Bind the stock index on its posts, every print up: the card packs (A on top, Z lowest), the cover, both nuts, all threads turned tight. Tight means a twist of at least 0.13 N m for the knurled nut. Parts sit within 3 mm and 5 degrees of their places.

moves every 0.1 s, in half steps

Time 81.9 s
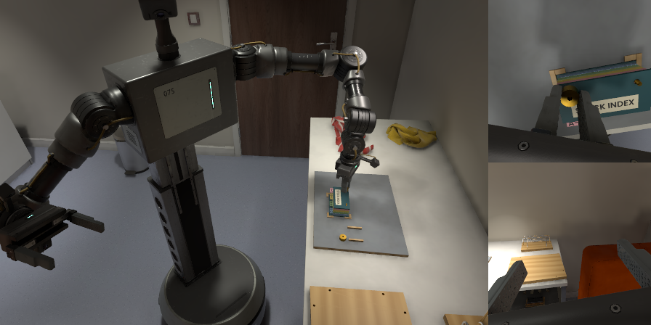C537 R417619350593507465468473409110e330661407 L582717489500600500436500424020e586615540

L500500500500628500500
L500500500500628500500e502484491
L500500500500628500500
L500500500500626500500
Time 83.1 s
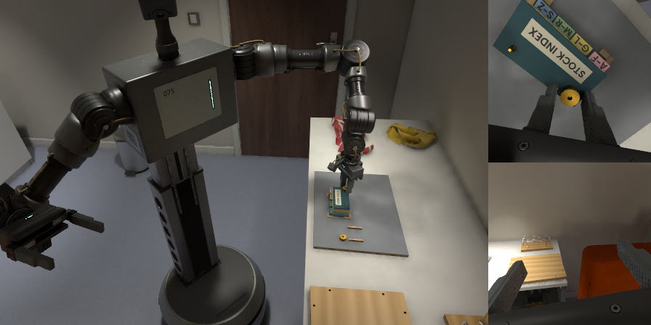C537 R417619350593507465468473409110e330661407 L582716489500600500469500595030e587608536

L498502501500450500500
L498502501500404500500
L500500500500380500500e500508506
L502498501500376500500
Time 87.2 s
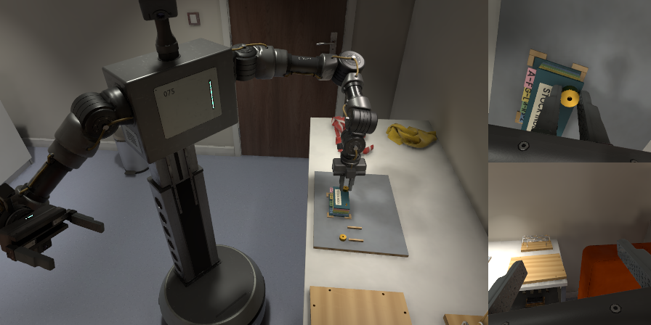C537 R417619350593507465468473409110e330661407 L582717489500600500598500482020e585620543

L500498500500628500500
L500498500500628500500e503484495
L500498500500626500500
L500498500500626500500
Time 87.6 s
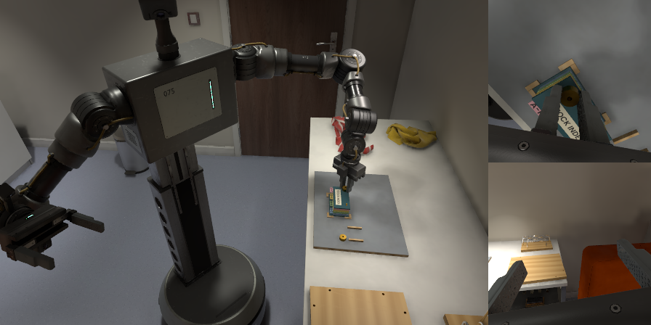C537 R417619350593507465468473409110e330661407 L582717489500600500548500412020e586618542

L500498500498626501500
L500498500498626501500
L500498500498626501500e502484493
L500498500500626500500
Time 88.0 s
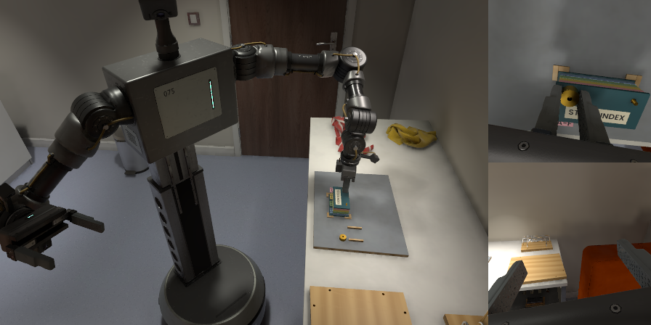C537 R417619350593507465468473409110e330661407 L582717489500600500463500407020e586616541

L500498500500626500500
L500498500498628501500
L500498500498628501500
L500498500498628501500e501486498
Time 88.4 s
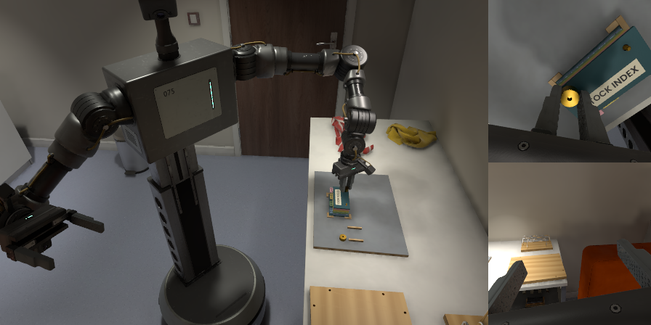C537 R417619350593507465468473409110e330661407 L582717489500600500405500469020e586614540

L500498500498626501500
L500498500498626501500
L500498500500628500500e502482491
L500498500500626500500
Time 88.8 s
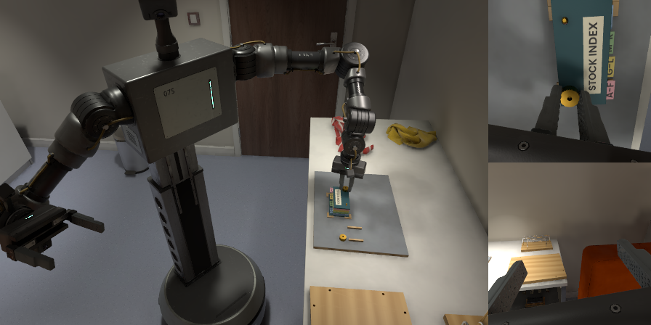C537 R417619350593507465468473409110e330661407 L582717489500600500416500554020e586611538

L500498500500626500500
L500498500500620500510
L500498500500578500500
L500498500500534500500
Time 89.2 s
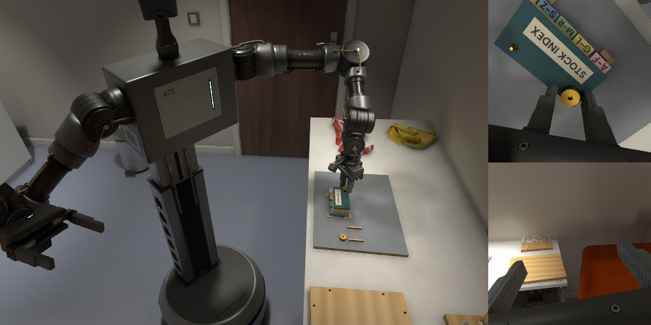C537 R417619350593507465468473409110e330661407 L582716489500600500468500595030e587609537

hold
L500500500500492500500
L500500500500450500500e500502500
L501500502500404500500
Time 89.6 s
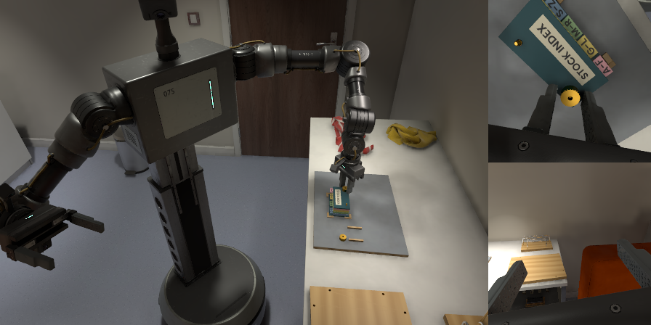C537 R417619350593507465468473409110e330661407 L582716489500600500449500586030e587609537

L501500502500380500500
L501500502500374500500
L500500500500372500500e499510504
L500500500500372500500
